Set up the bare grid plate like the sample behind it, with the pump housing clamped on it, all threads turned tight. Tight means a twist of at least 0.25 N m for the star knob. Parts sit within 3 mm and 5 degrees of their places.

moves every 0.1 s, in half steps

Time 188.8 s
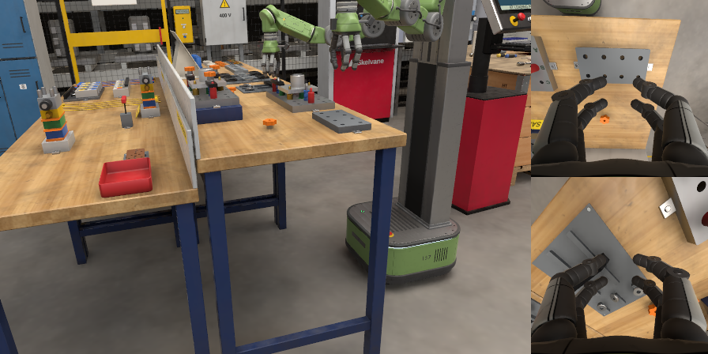C522 R504571747500600500460500408038t518473647i518527646m482527646r482473646e578532750 L560544574499600500528500404036t519526647i518474647m482474647r482526647e615507622

R494510564500576500500e491500522
R494510564502576499500
R496510563502576499500
R494508559501574502500
R498510548501560502500
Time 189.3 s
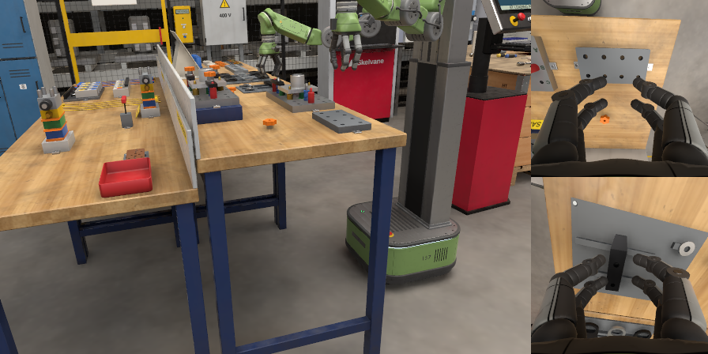C522 R502574763500600500411500455038t518473647i518527646m482527646r482473646e576534756 L560544574499600500528500404036t519526647i518474647m482474647r482526647e615507622

R499512530500534500500
R500512513500516500500
R500508504500508500500
R502504504500504500500
hold
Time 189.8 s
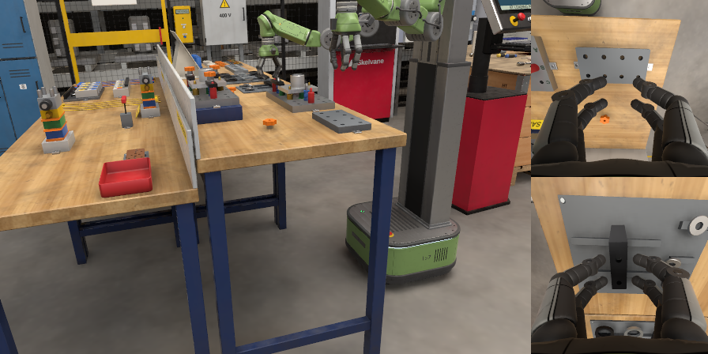C522 R501577766501600500406501467038t518473647i518527646m482527646r482473646e575536758 L560544574499600500528500404036t519526647i518474647m482474647r482526647e615507622

R504500503
R503500501501500502500
R503500501
hold
hold
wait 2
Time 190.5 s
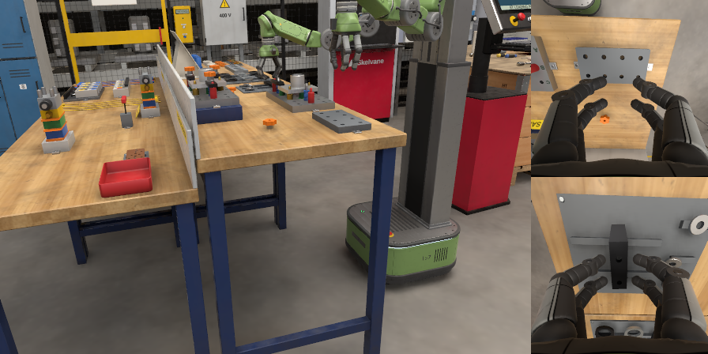C522 R502577766500600500406500467038t518473647i518527646m482527646r482473646e575536758 L560544574499600500528500404036t519526647i518474647m482474647r482526647e615507622

R504514498500502500500
R505528497
R504532498
R502528499t500503500i500498501m500498501r500502501
R503518501t500509500i500493501m500493501r500508501
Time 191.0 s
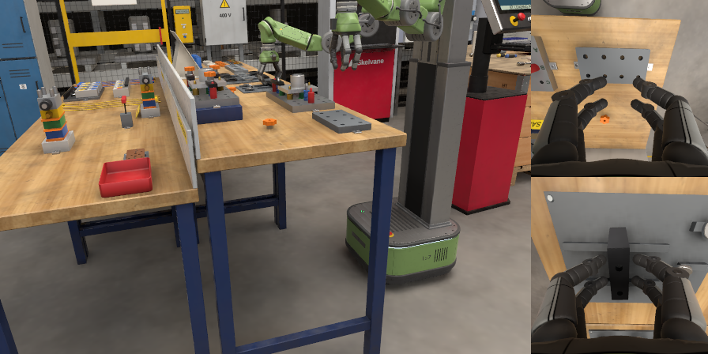C522 R502584766500600500405500468035t518475647i518526647m482526647r482474647e576540758 L560544574499600500528500404036t519526647i518474647m482474647r482526647e615507622

Rt500505500i500489500m500489500r500511500
R503500501t500506500i500494500m500494500r500506500
Rt500502499i500498499m500498499r500502499
Rt500514494i500482492m500481492r500519492
Rt500525488i500466482m500466482r500535482
Rt500531483i500457474m500457474r500543474
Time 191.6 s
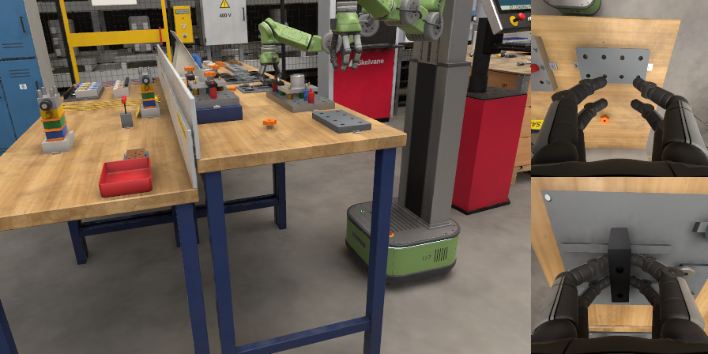C522 R502585766500600500405500468024t518481646i518521646m482520646r482480646e577540758 L560544574499600500528500404036t519526647i518474647m482474647r482526647e615507622

Rt500531483i500457474m500457474r500543474
hold
Ri500456474
hold
hold
R502494499
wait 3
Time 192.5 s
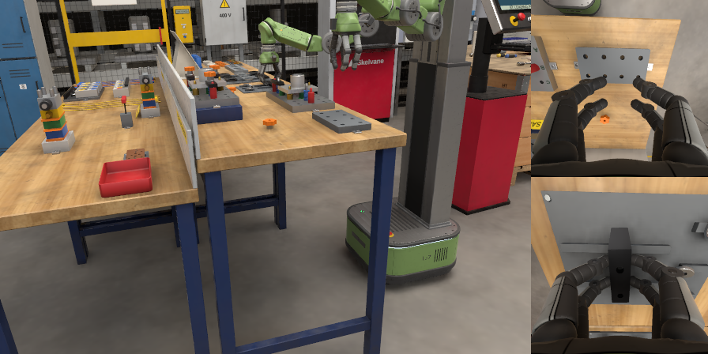C522 R502585766500600500405500468023t518482646i518521646m482520646r482481646e577540757 L560544574500600500528500404036t519526647i518474647m482474647r482526647e615507622

R504470498
R504444494500496500500
R509430478500482500500
R516428456499466498500
R523442430499448498500
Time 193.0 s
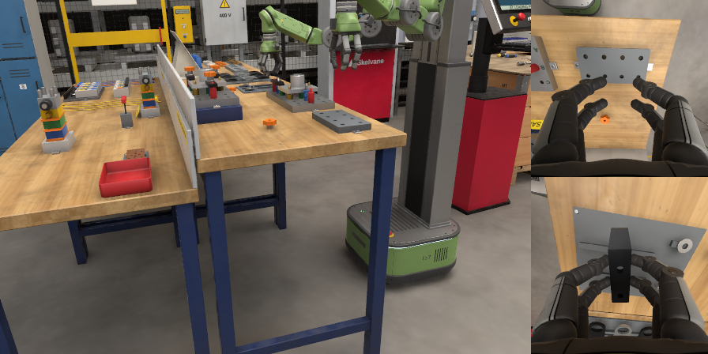C522 R504570759500600500412500452023t518482646i518521646m482520646r482481646e577534756 L560544574500600500528500404036t519526647i518474647m482474647r482526647e615507622

R528462409500434500500
R533474398500424500500
R532476396500422500500
R532478396499422498500
R532480396499422498500
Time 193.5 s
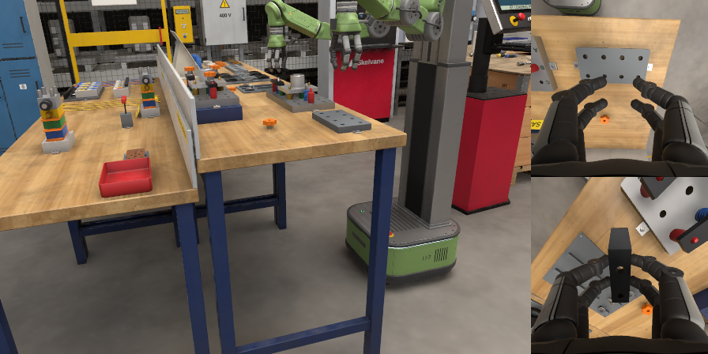C522 R512564732500600500464501407023t518482646i518521646m482520646r482481646e583528745 L560544574500600500528500404036t519526647i518474647m482474647r482526647e615507622

R532480396497422499500
R532478396497422499500
R533478398498422501500
R533478398498422501500
R533478398500422500500
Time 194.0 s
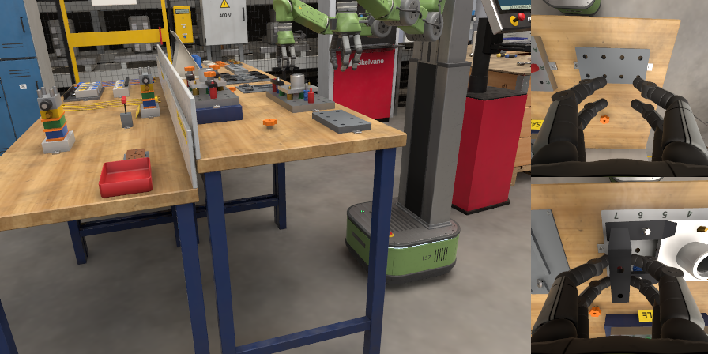C522 R520559704500600500536500407023t518482646i518521646m482520646r482481646e587522735 L560544574500600500528500404036t519526647i518474647m482474647r482526647e615507622

R532476396500422500500
R533478398498422501500
R533478398497422499500
R531478399497422499500
R531476399498422501500
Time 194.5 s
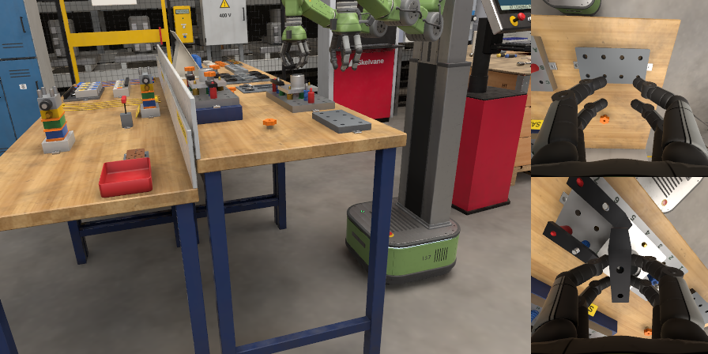C522 R528554675501600500589500455023t518482646i518521646m482520646r482481646e587514722 L560544574499600500528500404036t519526647i518474647m482474647r482526647e615507622

R532478400498422501500
R532480400498424501500
R530488406498428501500
R526500415498436501500
R518526439498452501500
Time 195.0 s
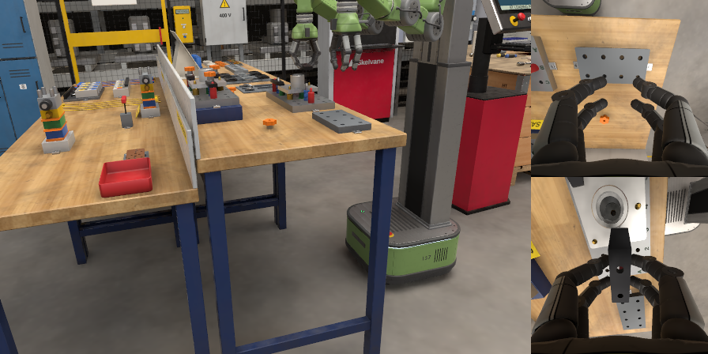C522 R536553650500600501598500518023t518482646i518521646m482520646r482481646e586507707 L560544574499600500528500404036t519526647i518474647m482474647r482526647e615507622

R511548465498470501500
R505548488497486499500
R503532501
R500518504
R500510504
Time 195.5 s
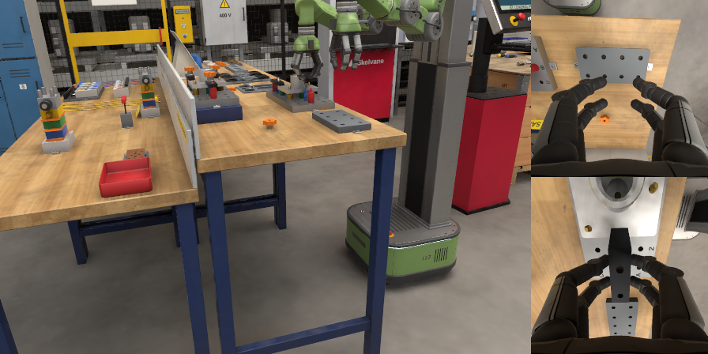C522 R537562646501600500596499528023t518482646i518521646m482520646r482481646e586512705 L560544574499600500528500404036t519526647i518474647m482474647r482526647e615507623

R502504504
R502502504
R502500504498500501500
R502498504
hold
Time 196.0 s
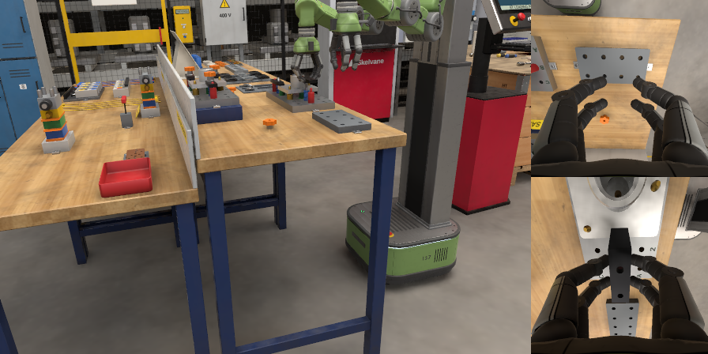C522 R537564646500600499596500528023t518482646i518521646m482520646r482481646e587513705 L560544574499600500528500404036t519526647i518474647m482474647r482526647e615507622

hold
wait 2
R502498504
R501498506
hold
R502496504
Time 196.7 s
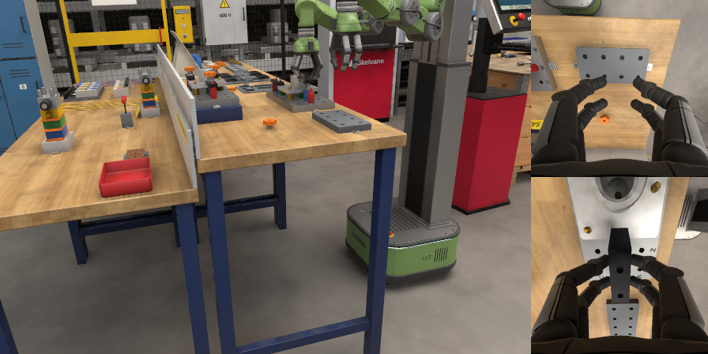C522 R537564647500600499596500528023t518482646i518521646m482520646r482481646e587513705 L560544574499600500528500404036t519526647i518474647m482474647r482526647e615507622

hold
hold
R502498504
R502500504501498502500
R502502504
R502504504
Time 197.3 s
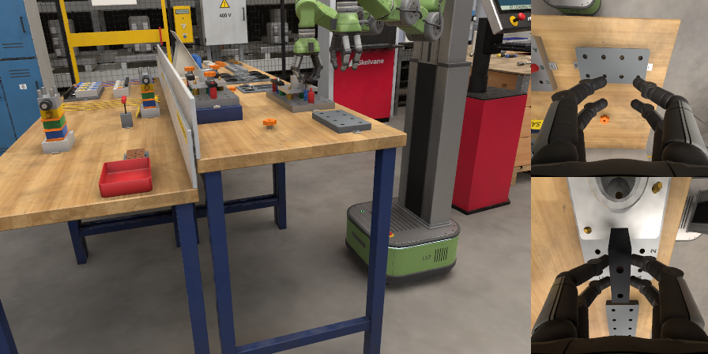C522 R537565647500600500596500529023t518482646i518521646m482520646r482481646e587514705 L560544574499600500528500404036t519526647i518474647m482474647r482526647e615507622

R502506504
R502506504
R502506504
R502508504
R502508504
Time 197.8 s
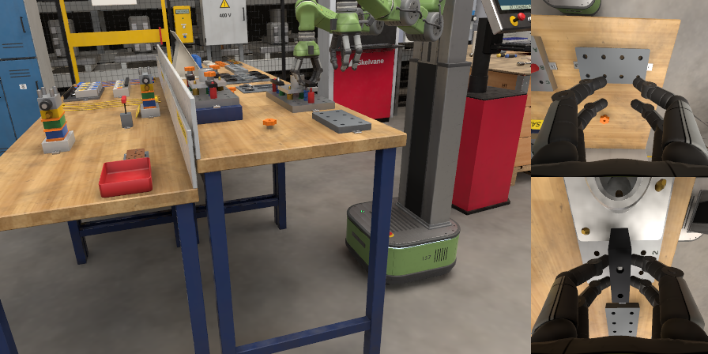C522 R537567647500600500596500529023t518482646i518521646m482520646r482481646e587515705 L560544574499600500528500404036t519526647i518474647m482474647r482526647e615507622

R504506503
R504506503
R502506504
R502506504
R502506504e495498496
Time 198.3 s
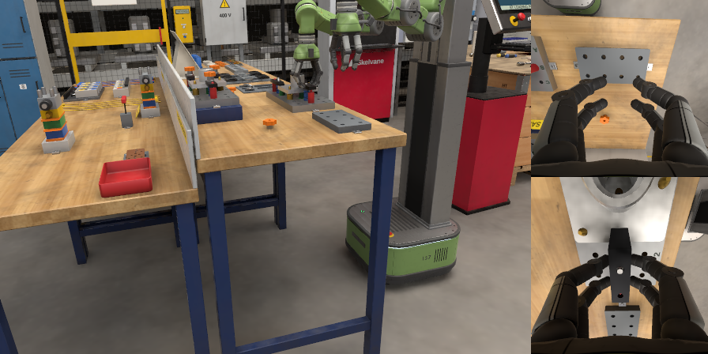C522 R537570647500600500596500529023t518482646i518521646m482520646r482481646e587517706 L560544574499600500528500404036t519526647i518474647m482474647r482526647e615507622

R501508502e495498496
R501508502t500523489i500465482m500465482r500534482e495500496
R502508504t500508497i500487496m500487496r500513496e496502497
R504506503t500499500i500500501m500500501r500500501
Rt500499500i500501500m500501500r500499500
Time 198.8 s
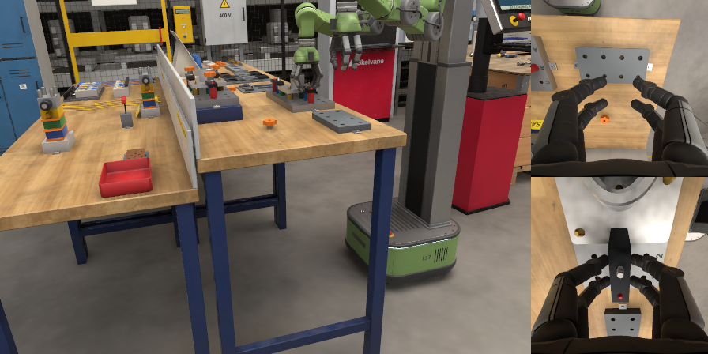C522 R537572647500600500596500528027t518479646i518522647m482522647r482479647e587517706 L560544574499600500528500404036t519526647i518474647m482474647r482526647e615507622

Rt500499500i500501500m500501500r500499500
Rt500499499i500502499m500502499r500499499
Rt500496500i500505500m500505500r500495500
Rt500494501i500505500m500505500r500494500
Rt500496501i500503500m500503500
Rr500498500
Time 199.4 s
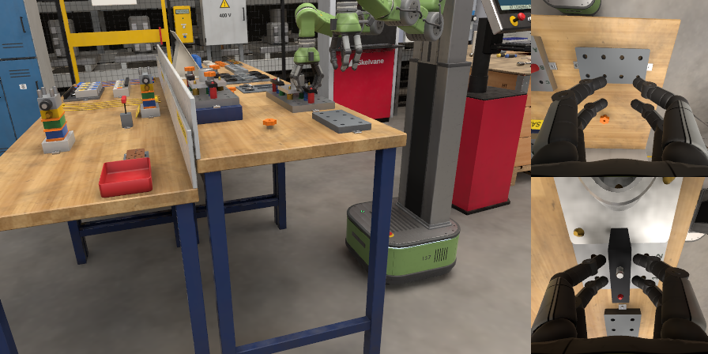C522 R537573647500600500596500529038t518473647i518527646m482527647r482473647e587517706 L560544574499600500528500404036t519526647i518474647m482474647r482526647e615507622

R502498504t500499500
R502494504
R502474504
R500450504t500501500r500501500
R497430511500504500500t500504499i500495499m500494499r500506499
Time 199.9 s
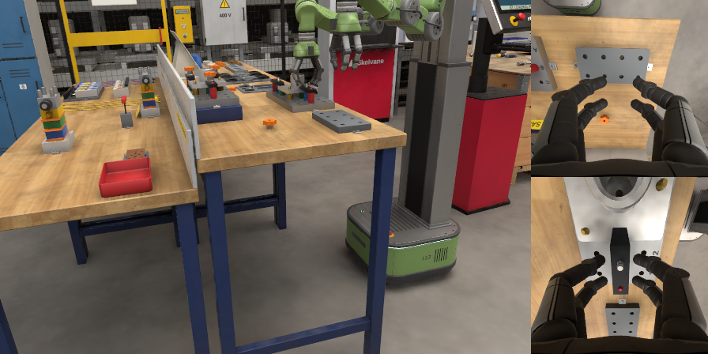C522 R537566647500600500596500528038t518473647i518527646m482527646r482473647e587515706 L560544574499600500528500404036t519526647i518474647m482474647r482526647e615507622

R490422521500508500500t500501500i500499500m500499500r500501500
R474436542499518503500
R457462565498530505500
R443488585498542505500
R434506599496548506500
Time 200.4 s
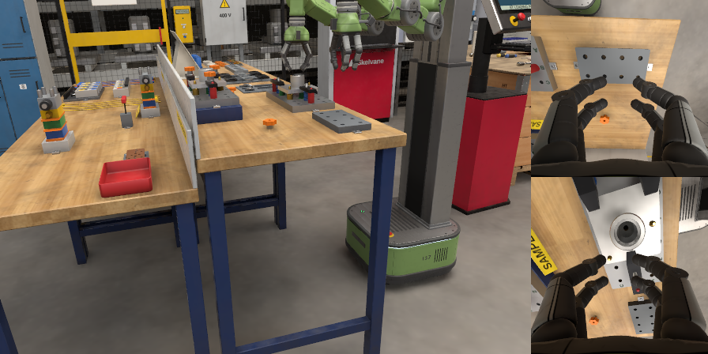C522 R526555662496600498600504502036t518474647i518526646m482526646r482474647e585511712 L560544574499600500528500404036t519526647i518474647m482474647r482526647e615507622

R430514605495550507500
R431514607495550507500
R431514607495550507500e478522545
R431514607495550507500e479514547
R431512607492550506500e475518544 Le497498499
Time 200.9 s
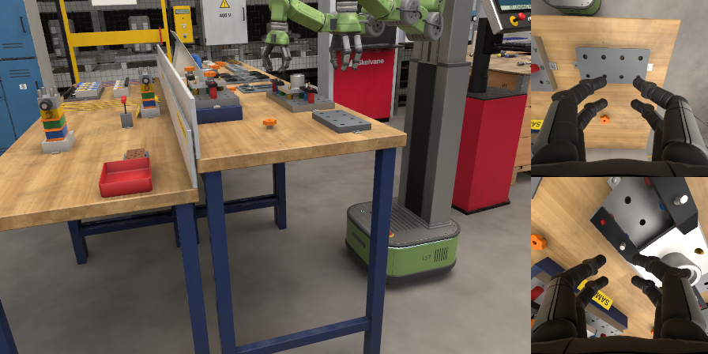C522 R506559690488599496590509457036t518474647i518526646m482526646r482474647e580518726 L560544574499600500528500404036t519526647i518474647m482474647r482526647e615507622

R432512609492550506500
R431514612492550506500
R432512609490550507500
R433514611490550507500
R435512610489550505500
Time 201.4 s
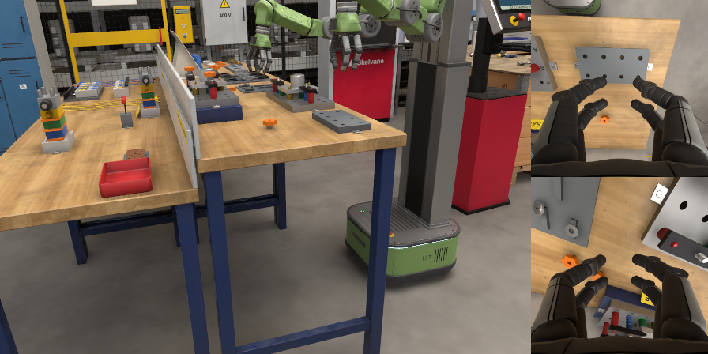C522 R487563719482598494560507420036t518474647i518526646m482526646r482474647e572523738 L560544574499600500528500404036t519526647i518474647m482474647r482526647e615507622

R437514609488548506500
R438520603488546506500
R452538585491538505500e476504537
R467550559493526504500
R485548532497514504500
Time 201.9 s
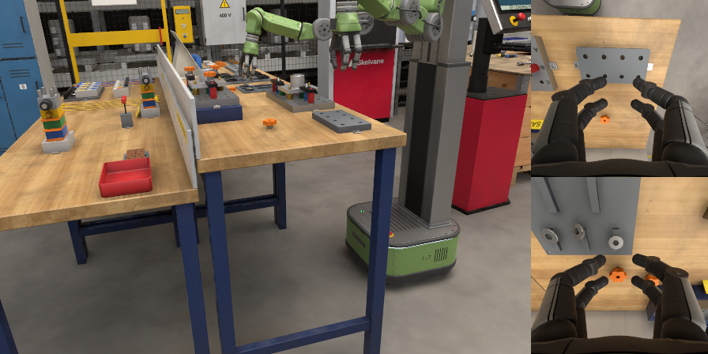C522 R473572741477597492529500404036t518474647i518526646m482526646r482474647e565524749 L560544574499600500528500404036t519526647i518474647m482474647r482526647e615507622

R497532511
R503520501
R502512499499500503500
R503508501
R501504502500500500500
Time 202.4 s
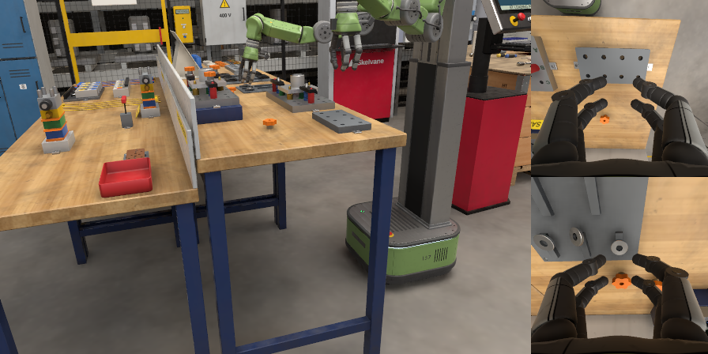C522 R473577742475597493528500404036t518474647i518526646m482526646r482474647e565527750 L560544574499600500528500404036t519526647i518474647m482474647r482526647e615507622

R501502502
hold
hold
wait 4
R502498499
hold
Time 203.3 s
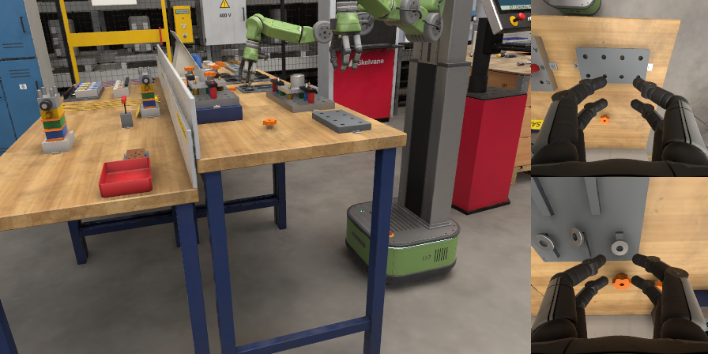C522 R473577742475597493528500404036t518474647i518526646m482526646r482474647e565527749 L560544574499600500528500404036t519526647i518474647m482474647r482526647e615507622

hold
hold
R504514500
R506530499500502500500
R506534499
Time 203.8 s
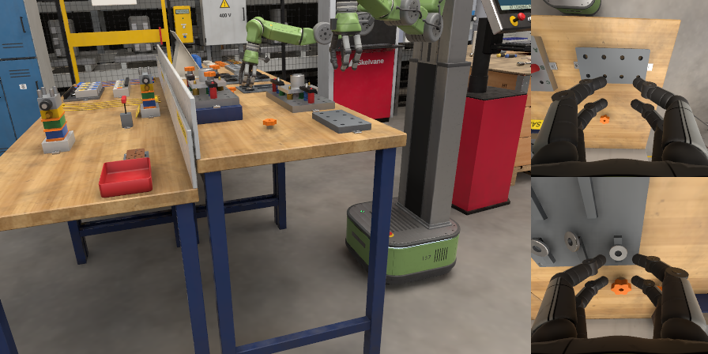C522 R473581741475597493528500404036t518474647i518526646m482526646r482474647e566529749 L560544574499600500528500404036t519526647i518474647m482474647r482526647e615507622

R503528501
R503516501
R503506501
hold
Rt500503500i500498500m500498500r500503500
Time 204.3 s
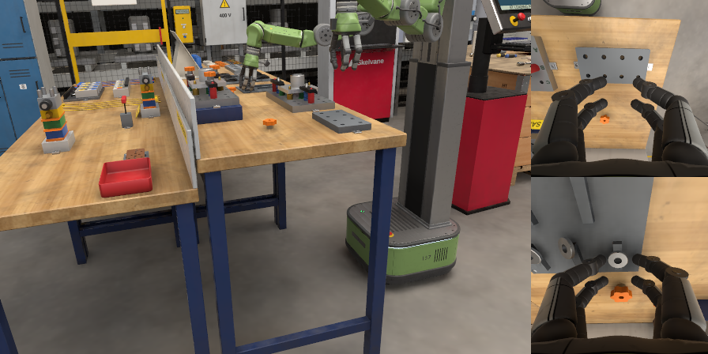C522 R473585741475597493527500404036t518474647i518526646m482526646r482474647e566530749 L560544574499600500528500404036t519526647i518474647m482474647r482526647e615507622

Rt500508500i500492500m500492500r500509500
R501500502t500512500i500489500m500488500r500512500
Rt500511500i500488500m500489500r500511500
Rt500501499i500497499m500498499r500502499
Rt500504497i500491496m500497497r500504497
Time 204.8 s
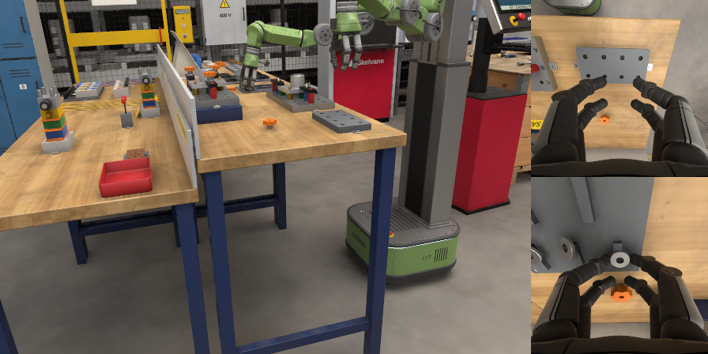C522 R473585741475597493527500404025t518480647i518521647m482515646r482486646e566530749 L560544574499600500528500404036t519526647i518474647m482474647r482526647e615507622

Rt500505496i500490495m500497497r500504496
Rt500509498i500489497m500495499r500506498
R503498501t500508498i500492498m500498500r500502500
Rt500506499i500494499m500502501r500498501
hold
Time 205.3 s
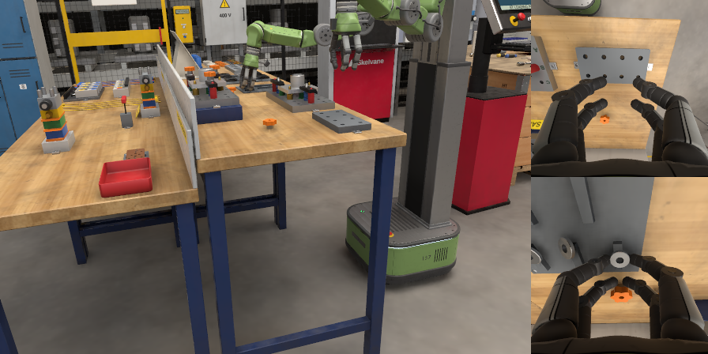C522 R473585741475597493527500404024t518481647i518521647m482512644r482489644e566530749 L560544574499600500528500404036t519526647i518474647m482474647r482526647e615507622

Rm500502501r500498501
hold
hold
R504478500
R507454496500496500500
R518436486500486500500
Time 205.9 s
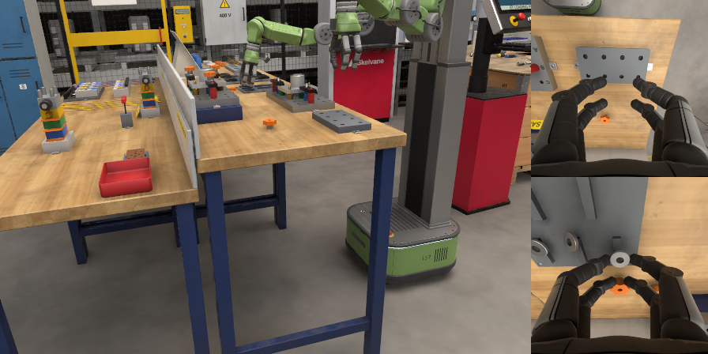C522 R474579740475597493530500405024t518481647i518521647m482514645r482488645e566529749 L559544574500600500528500404036t519526647i518474647m482474647r482526647e615507622

R535432476503474496500
R557444457504458494500
R575462441505444493500i500491497m500499499r500501499
R588476430505436493500t500506498i500490497m500498499r500502499
R595480427504430494500t500507498i500489497m500497499r500503499
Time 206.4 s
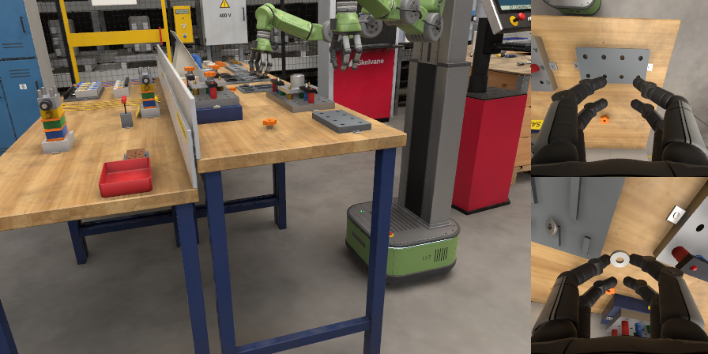C522 R492567726484598487569502428024t518481647i518521647m482513644r482489644e574527745 L560544574500600500528500404036t519526647i518474647m482474647r482526647e615507622

R598482428501428493500t500508497i500488496m500497499r500503499
R597482430499428494500i500487496m500496499r500504499
R599482429498428496500
R600482431496428497500i500488496
R600482436494430496500
